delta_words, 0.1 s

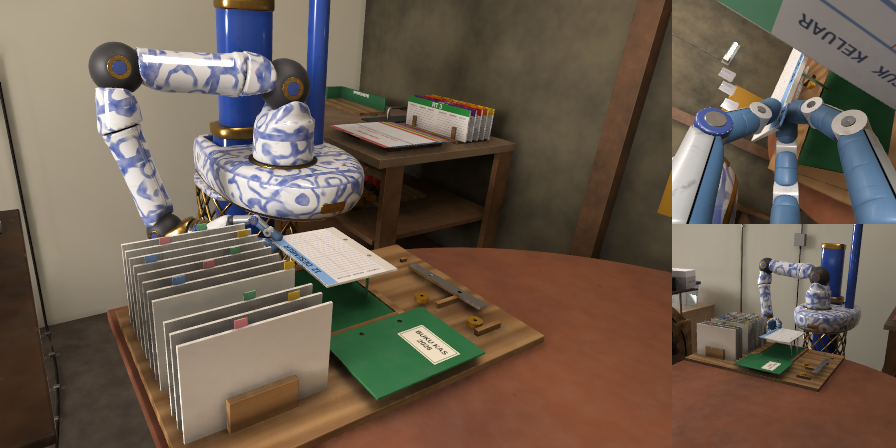R -91 417 877, 95 -9 -30, 9 100 -1, 0, tips 0 -10 146, 7 4 145, -3 5 145. Base. Camera 524, 2 39 92, 100 -6 0

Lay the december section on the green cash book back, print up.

R right 1 down 7 away 1 tipaway 1 tipright 1 open 25t500524484i474484477m525483476 B500500500
